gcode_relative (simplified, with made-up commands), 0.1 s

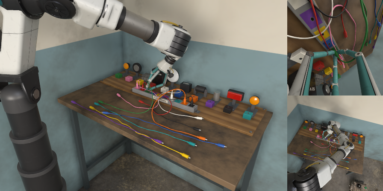R 569 -375 59, 7 54 -84, -5 84 53, 7, tips 0 -8 197, 10 7 199, -8 5 198. Base. Camera -589 -516 608, 88 13 -46, 14 -99 -1

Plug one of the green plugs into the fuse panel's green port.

G91 G1 X0.7 Y0.5 Z0.4 A-0.5 B0.0 C-0.1 S15.3
M100 (thumb) 0.0 -2.9 0.6
M100 (index) 4.2 2.7 1.0
M100 (middle) -4.3 2.9 1.1
